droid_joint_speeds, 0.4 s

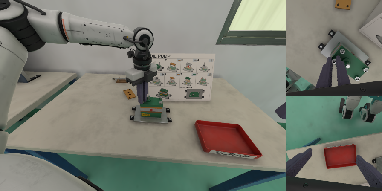R joints 145 47 -116 96 -52 103 -135, 400 -259 273, 0 1 -100, 0 100 1, 128. L joints 126 35 -119 96 -62 81 119, 468 179 123, 0 0 -100, 92 -39 0, 12. Torso joints 297. Base. Head 24 38. Camera 149 35 428, 72 32 -62, 40 -92 0

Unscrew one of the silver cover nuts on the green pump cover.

[0.00, 0.00, 0.00, 0.00, 0.00, 0.00, 0.00, 0.00, 0.13, -0.06, -0.18, 0.00, 0.12, -0.11, 1.08, 0.79, 0.000, 0.000, 0.000, 0.000, 0.00, 0.00]
